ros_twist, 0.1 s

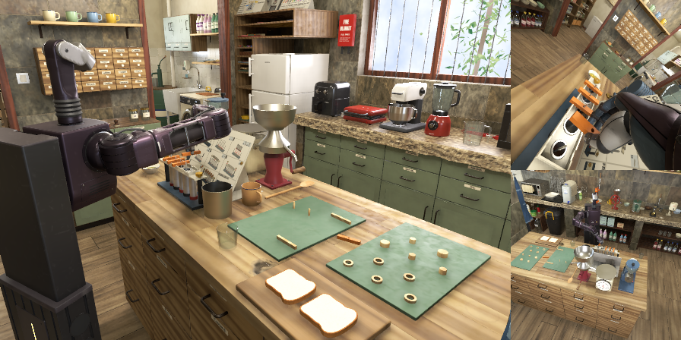R 575 20 1118, 0 0 -100, 48 88 0, 10, tips 13 27 104, 20 50 105, 5 49 105, -9 36 47, -18 35 43. Base. Camera -548 -911 1537, 83 46 -33, 48 -88 -1

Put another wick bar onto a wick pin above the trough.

twist: {linear: {x: 0.000, y: 0.039, z: -0.091}, angular: {x: 0.01, y: 0.01, z: 0.07}}
gripper: {position: 0.000}
thumb: {thumb_x: 0.000, thumb_y: 0.000, thumb_z: 0.000}
index: {index_x: 0.000, index_y: 0.000, index_z: 0.000}
middle: {middle_x: 0.000, middle_y: 0.000, middle_z: 0.000}
ring: {ring_x: 0.000, ring_y: 0.000, ring_z: 0.000}
little: {little_x: 0.000, little_y: 0.000, little_z: 0.000}
cmd_vel: {linear: {x: 0.000, y: 0.000}, angular: {z: 0.00}}
